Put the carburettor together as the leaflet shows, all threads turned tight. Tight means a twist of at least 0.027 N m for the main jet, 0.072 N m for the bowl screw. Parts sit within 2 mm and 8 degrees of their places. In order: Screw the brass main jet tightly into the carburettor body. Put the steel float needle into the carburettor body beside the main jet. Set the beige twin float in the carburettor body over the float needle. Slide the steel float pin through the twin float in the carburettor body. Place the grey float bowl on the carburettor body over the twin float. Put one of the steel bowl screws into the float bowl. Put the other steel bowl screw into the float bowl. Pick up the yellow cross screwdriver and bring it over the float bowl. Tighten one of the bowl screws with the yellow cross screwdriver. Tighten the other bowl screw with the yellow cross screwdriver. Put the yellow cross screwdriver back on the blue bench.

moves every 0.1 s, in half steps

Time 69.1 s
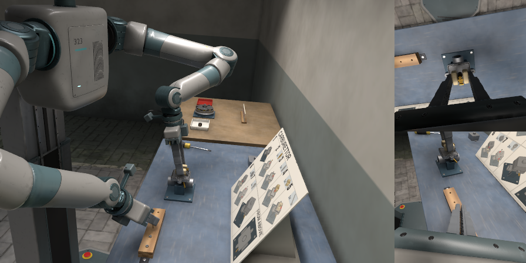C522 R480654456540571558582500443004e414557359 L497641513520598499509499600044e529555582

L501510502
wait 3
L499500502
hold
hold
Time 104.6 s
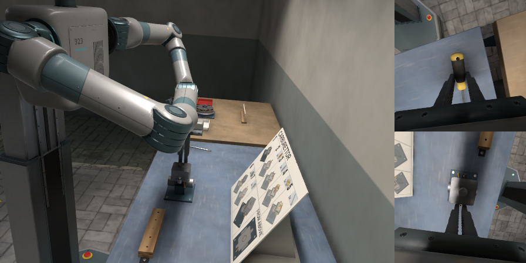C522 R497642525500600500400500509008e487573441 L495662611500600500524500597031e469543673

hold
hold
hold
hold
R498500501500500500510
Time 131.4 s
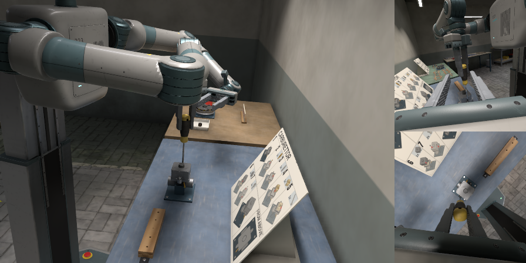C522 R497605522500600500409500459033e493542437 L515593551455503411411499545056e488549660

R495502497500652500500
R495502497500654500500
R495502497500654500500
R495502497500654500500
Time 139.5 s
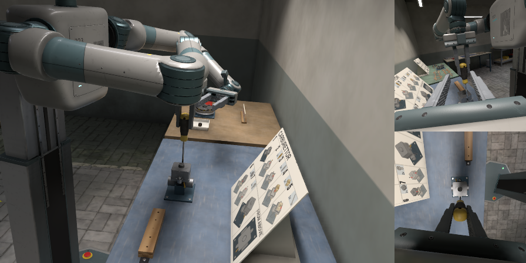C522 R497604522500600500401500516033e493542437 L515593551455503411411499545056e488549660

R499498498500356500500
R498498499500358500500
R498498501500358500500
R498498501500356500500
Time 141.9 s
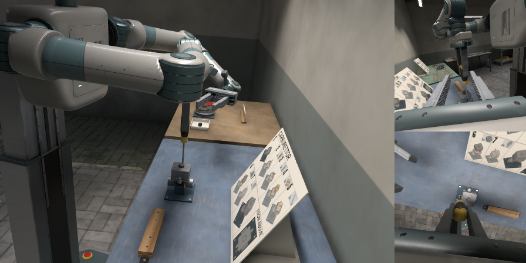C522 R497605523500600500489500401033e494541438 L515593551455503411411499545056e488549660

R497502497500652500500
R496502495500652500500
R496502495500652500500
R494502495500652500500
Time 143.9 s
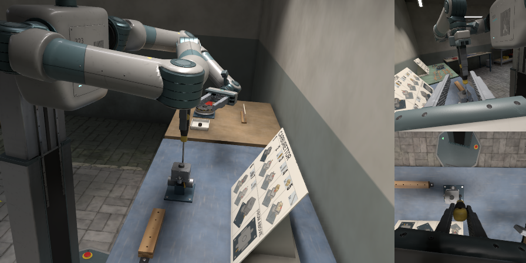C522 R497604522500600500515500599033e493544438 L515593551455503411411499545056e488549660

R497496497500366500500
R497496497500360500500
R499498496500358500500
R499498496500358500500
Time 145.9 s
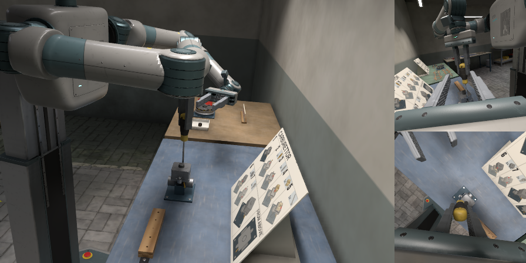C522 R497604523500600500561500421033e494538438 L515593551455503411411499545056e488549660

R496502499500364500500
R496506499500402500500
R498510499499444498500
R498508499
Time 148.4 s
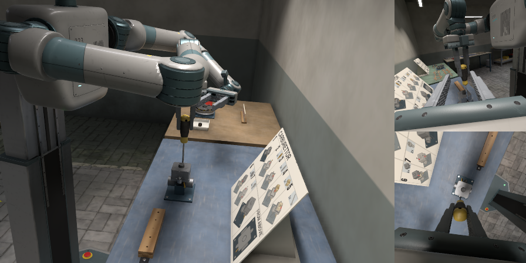C522 R497605522500600500401500489033e493543437 L515593551455503411411499545056e488549660

R495502497500640500500
R495502497500634500500
R496502499500618500500
R496502499500598500500
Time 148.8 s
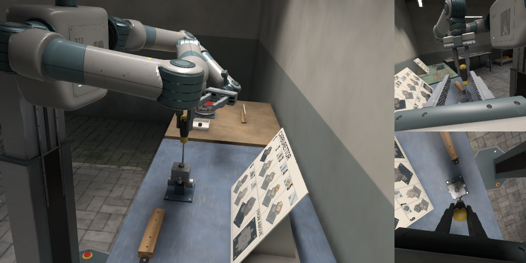C522 R497605522500600500425500566033e493545437 L515593551455503411411499545056e488549660

R496502499500584500500
R496502499500572500500
R496502499500552500500
R498502499500532500500
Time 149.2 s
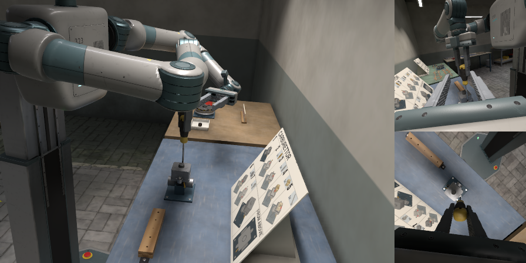C522 R497605522500600500453500588033e493546438 L515593551455503411411499545056e488549660

hold
hold
hold
hold
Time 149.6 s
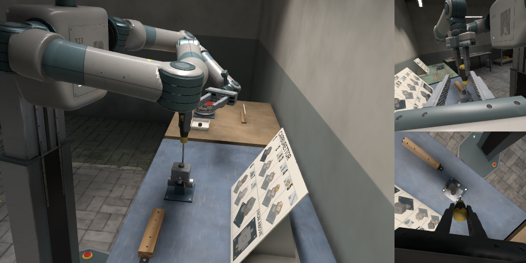C522 R497605522500600500460500592033e493546438 L515593551455503411411499545056e488549660

R497488497500496500500
R497474497500482500500
R497458497500450500500
R496452499500418500500
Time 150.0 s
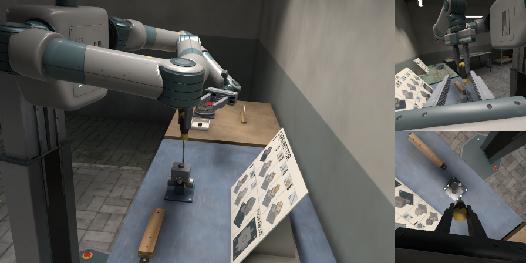C522 R497602522500600500447500585033e493544438 L515593551455503411411499545056e488549660

R496448499500392500500
R497450497500376500500
R497460488500366500500
R496476478500362500500
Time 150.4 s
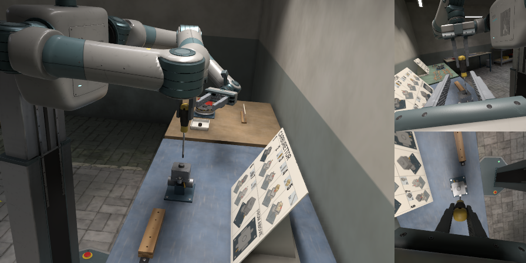C522 R497595522500600500409500542033e494538437 L515593551455503411411499545056e488549660

R495486470500362500500
R494492464500362500500
R496496464500360500500
R494498464498360501500
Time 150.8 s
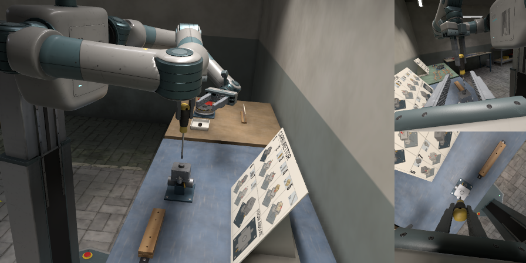C522 R496594517500600500406500466033e492538433 L515593551455503411411499545056e488549660

R496498464498360501500
R494498464500360500500
R496498464500360500500e489474464
R495498462500362500500e489472462
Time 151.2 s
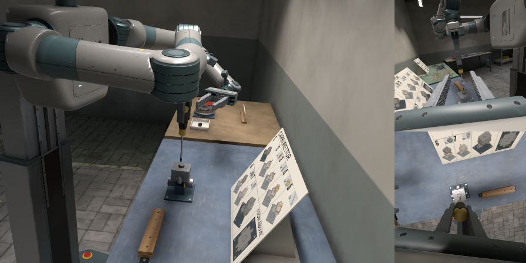C522 R496594511500600500465500406033e491537427 L515593551455503411411499545056e488549660

R495498462499362498500e487478464
R493500462500362500500
R494500466500360500500
R495506468498360501500
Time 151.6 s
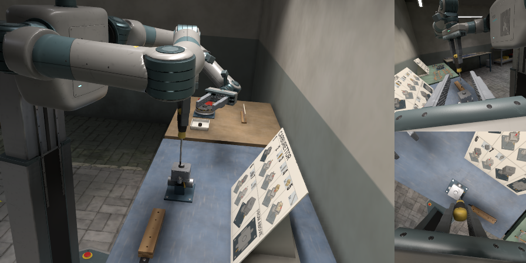C522 R495594505500600501540501408033e489535421 L515593551455503411411499545056e488549660

R496518478498362499500
R496532487499368498500
R496536495500388500500
R497532497500412500500
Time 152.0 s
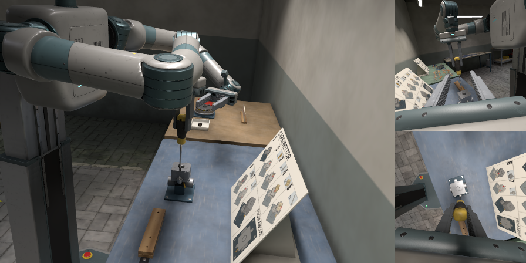C522 R495599503500600500590500455033e488539419 L515593551455503411411499545056e488549660

R498518499500444500500
hold
hold
hold
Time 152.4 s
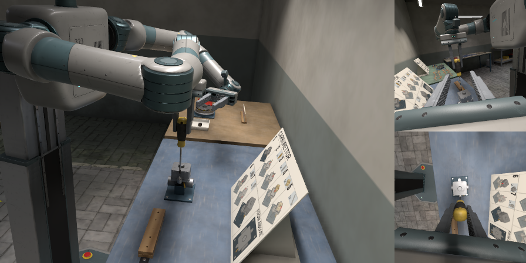C522 R495601503500600500596500472033e488541419 L515593551455503411411499545056e488549660

hold
hold
R498508499
R498518499
R498524499
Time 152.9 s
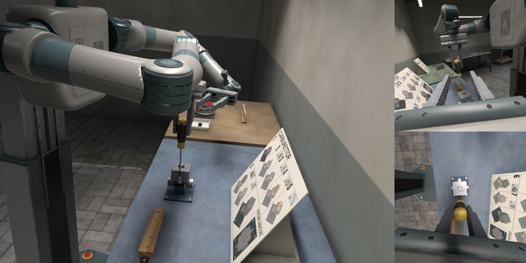C522 R495603503500600500596500472033e487541419 L515593551455503411411499545056e488549660

R498522499
R498514499
hold
hold
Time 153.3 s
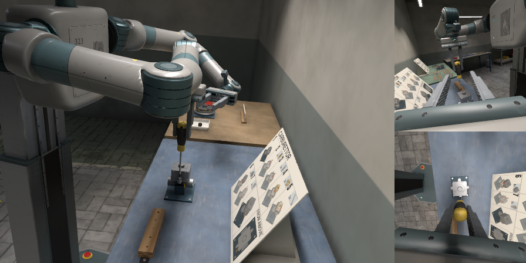C522 R495604503500600500596500472033e487543419 L515593551455503411411499545056e488549660

hold
hold
R498502499500546500500
R498502499500592500500
R498502499500628500500
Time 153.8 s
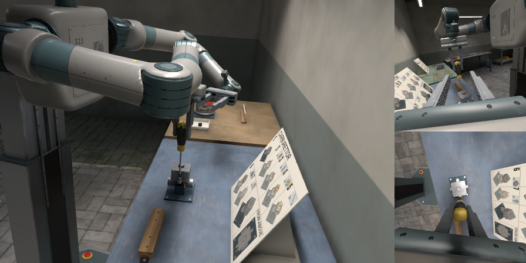C522 R495604503500600500589500454033e487544419 L515593551455503411411499545056e488549660

R499502496500642500500
R499502496500648500500
R499502496500652500500
R497502497500652500500
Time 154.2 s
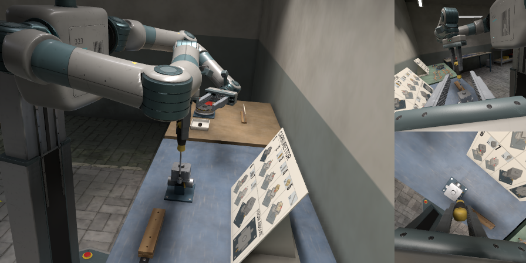C522 R496604503500600500530500405033e487545419 L515593551455503411411499545056e488549660

R497502497500652500500
R496502495500652500500
R496502495500652500500
R496502495500652500500
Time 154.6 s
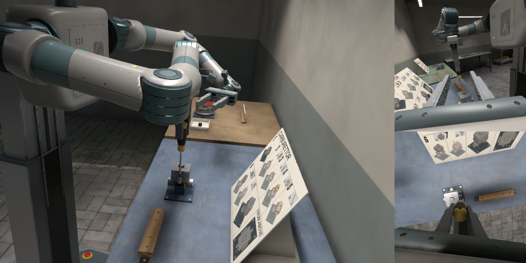C522 R496604503500600500449500414033e487547418 L515593551455503411411499545056e488549660

R494502495500652500500
R495502497500652500500
R495502497500652500500
R495502497500652500500
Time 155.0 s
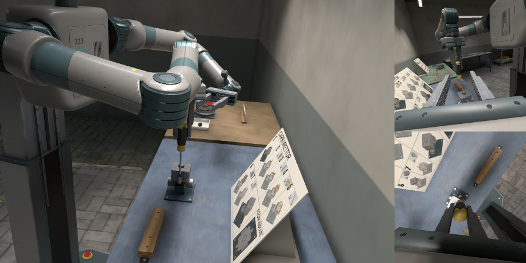C522 R495605502500600500402500480033e487549419 L515593551455503411411499545056e488549660

R495502497500652500500
R495502497500652500500
R496502499500652500500
R496502499500652500500
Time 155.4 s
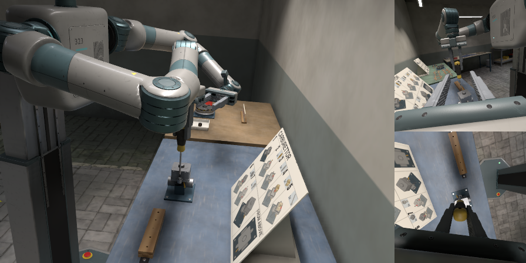C522 R495605502500600500419500559033e486552419 L515593551455503411411499545056e488549660

R496502499500650500500e501502502
R496502499500638500500e503476497
R496502499500626500500
R496502499500618500500e503470497
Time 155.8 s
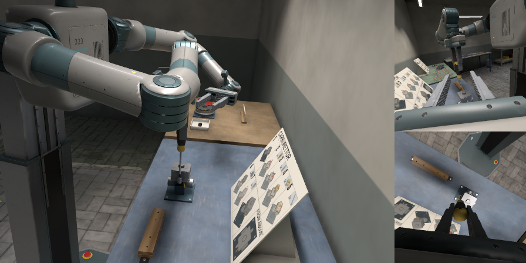C522 R495605503500600500476500597033e487550419 L515593551455503411411499545056e488550660

R496500499500608500500e504462499
R496494499500578500500
R496490499500538500500
R498486499500476500500
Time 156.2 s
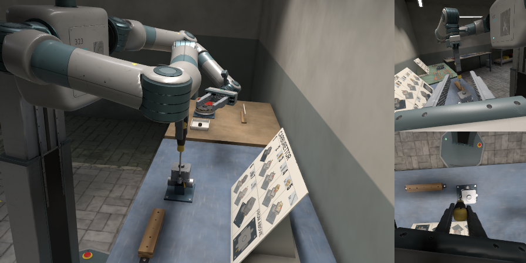C522 R495604503500600500530500595033e487545418 L515593551455503411411499545056e488550660

R498488499498420501500
R497492497500382500500
R497496497500366500500
R499498496500360500500
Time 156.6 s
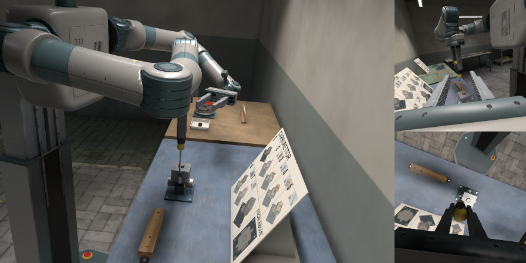C522 R495603503500600500479500598033e487543418 L515593551455503411411499545056e488549660

R499498496500358500500
R499498498500356500500e501490502
R499498498500356500500
R499498498500356500500
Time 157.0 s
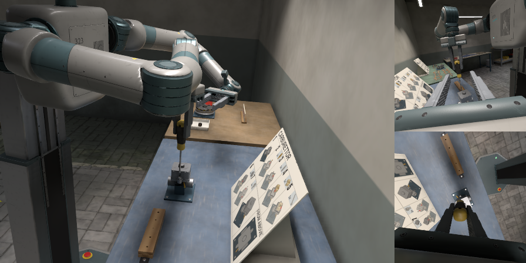C522 R495603502500600500415500553033e487542418 L515593551455503411411499545056e488549660

R499498498500356500500
R499496498500356500500
R498496499500356500500
R498498501500356500500
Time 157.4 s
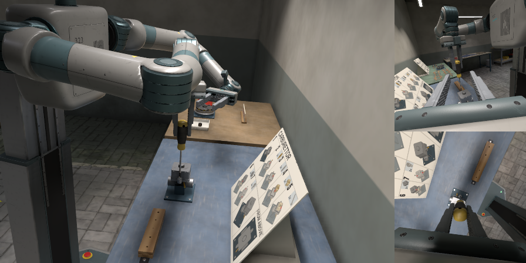C522 R495603502500600500403500477033e487541418 L515593551455503411411499545056e488549660

R498498501500356500500
R498498501500358500500
R498498501500358500500
R498498501500356500500
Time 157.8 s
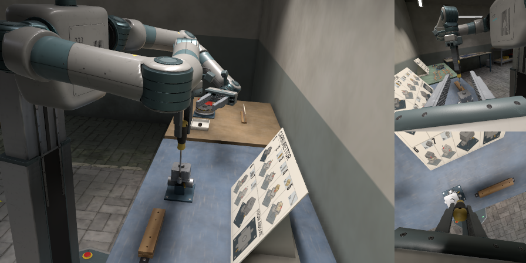C522 R496603503500600500448500414033e487540418 L515593551455503411411499545056e488549660

R496498501500356500500
R496498501500356500500
R496498499500356500500
R496498499500356500500
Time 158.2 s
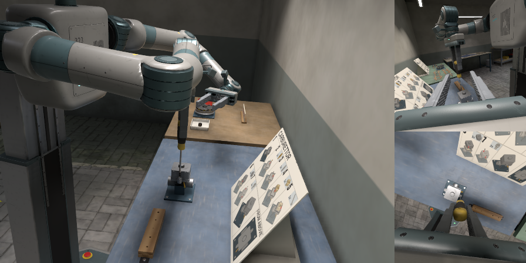C522 R496603503500600500525500403033e487540418 L515593551455503411411499545056e488549660

R496498499499356498500
R496500499499356498500
R496502499499364498500
R496506499500402500500
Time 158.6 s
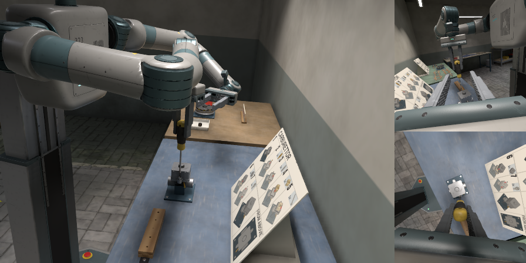C522 R495603503500600500587500450033e487539418 L515593551455503411411499545056e488549660

R498510499500452500500
R498510499500522500500
R499506498500582500500
R499502498500622500500e501504504
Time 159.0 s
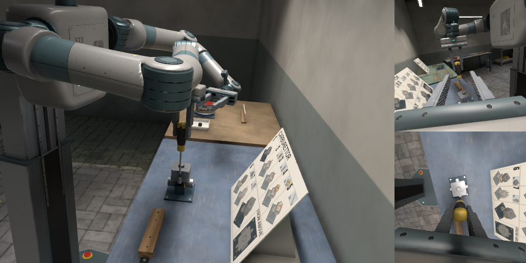C522 R495605503500600500589500454033e487540418 L515593551455503411411499545056e488549660

R499502498500642500500
R499502496500648500500
R499502496500652500500
R499502496500652500500
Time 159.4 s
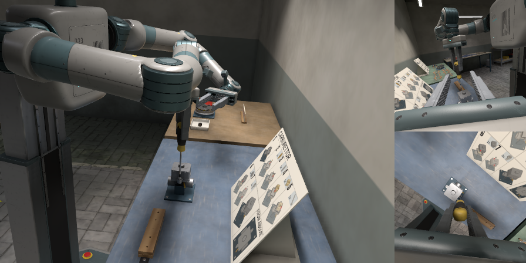C522 R496605503500600500530500405033e487541418 L515593551455503411411499545056e488549660

R497502497500652500500
R496502495500652500500
R496502495500652500500
R496502495500652500500
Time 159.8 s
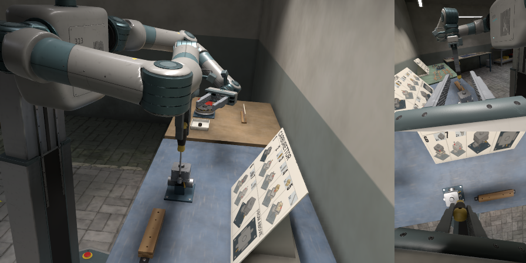C522 R496605503500600500450500414033e487543418 L515593551455503411411499545056e488549660

R496502495500652500500
R495502497500654500500
R495502497500654500500e500504500
R495502497500652500500
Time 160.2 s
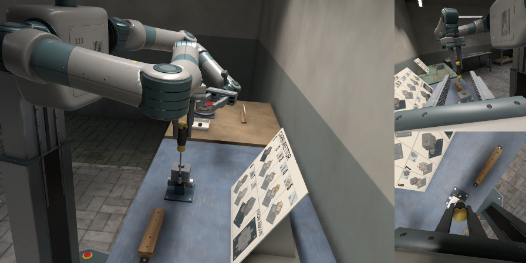C522 R495605503500600500402500480033e487544418 L515593551455503411411499545056e488549660

R495502497500652500500
R495502497500652500500
R495502497500652500500
R495502497500652500500
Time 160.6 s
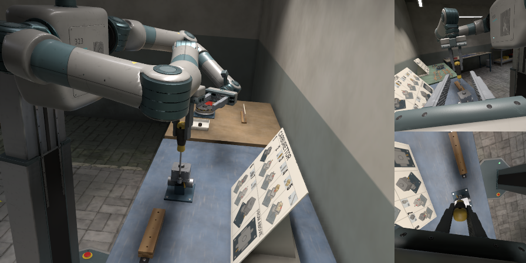C522 R495605502500600500419500559033e487545418 L515593551455503411411499545056e488549660

R496502499500650500500
R496502499500640500500
R496502499500628500500
R496502499500620500500
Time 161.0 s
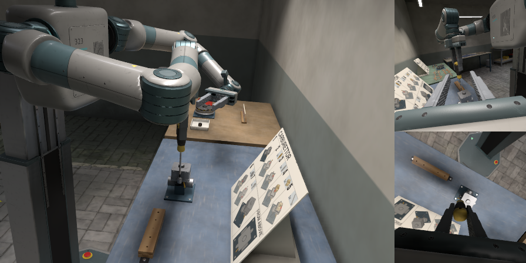C522 R495605503500600500484500599033e487547418 L515593551455503411411499545056e488549660

R496502499500610500500
R496502499500580500500
hold
hold
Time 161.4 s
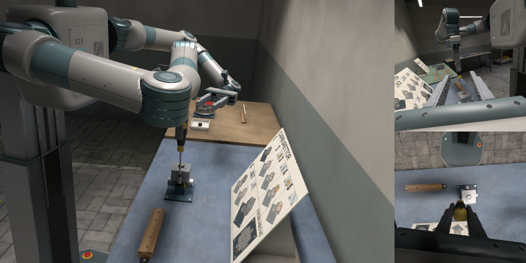C522 R495605503500600500529500596033e487548419 L515593551455503411411499545056e488549660

hold
hold
hold
R496494499
R496488499500494500500
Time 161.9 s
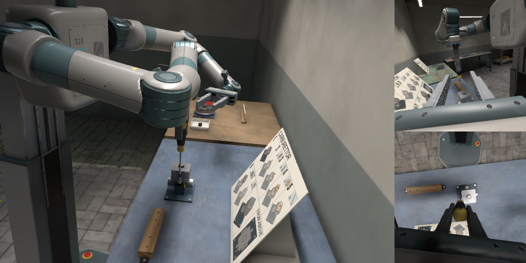C522 R495605503501600500534500594033e487548419 L515593551455503411411499545056e488549660

R496486499498456501500
R495488497498414501500
R497494497500380500500
R496496495500366500500
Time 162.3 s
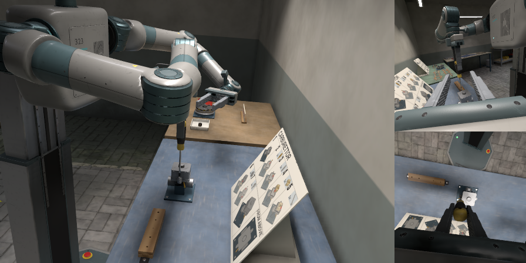C522 R495603503500600500498500600033e487546419 L515593551455503411411499545056e488549660

R498498494500360500500
R498498494500358500500
R499498496500356500500
R499498496500356500500
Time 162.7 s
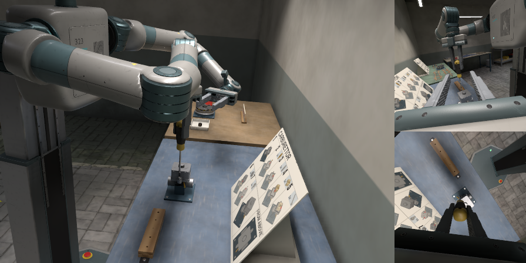C522 R495603502500600500428500569033e487545418 L515593551455503411411499545056e488549660

R501498498500356500500
R501498498498356501500
R501498498498356501500
R500498500500356500500
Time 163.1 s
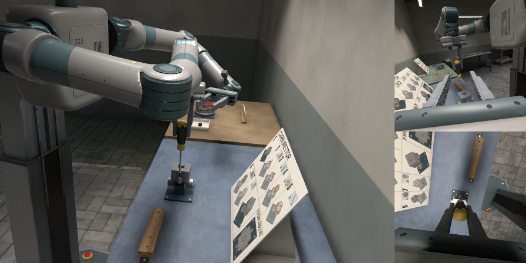C522 R495603502500600500400500506033e487544418 L515593551455503411411499545056e488549660

R500498500500358500500
R500498500500358500500
R500498500500356500500
R501498502500356500500
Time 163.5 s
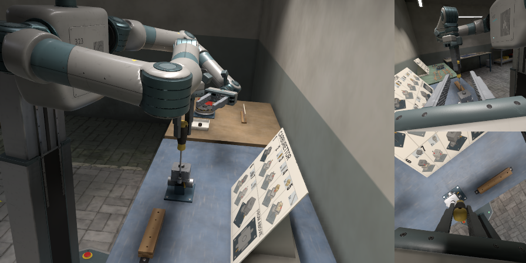C522 R496603502500600500432500426033e487543418 L515593551455503411411499545056e488549660

R499498502500356500500
R499496502500356500500
R497496503500356500500
R496496501500356500500
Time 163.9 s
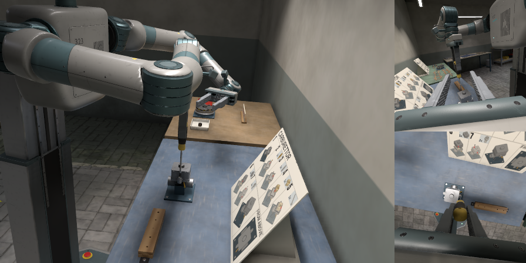C522 R496603503500600500506500400033e487542418 L515593551455503411411499545056e488549660

R496498501499356498500
R496498501499356498500
R494500502499356498500
R494502502500364500500
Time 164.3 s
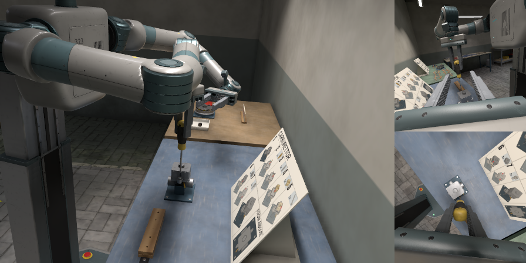C522 R496603503500600500575500434033e487541419 L515593551455503411411499545056e488549660

R494508502500402500500
R496510499500452500500
R498510499500522500500
R499506498500582500500e500502500
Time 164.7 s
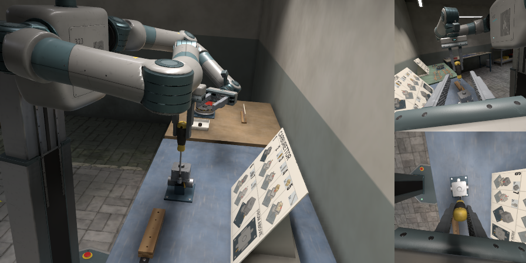C522 R495605503500600500594500465033e488542419 L515593551455503411411499545056e488549660

R501502498502622499500
R501502496502642499500
R501502496502650499500
R500502494499652498500
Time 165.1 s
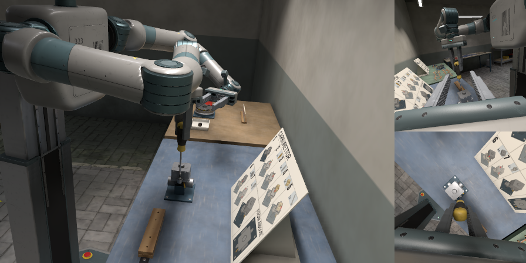C522 R496605503499600500549500413033e487542419 L515593551455503411411499545056e488549660

R498502494499652498500
R498502494499652498500
R498502492499652498500
R496502493499652498500
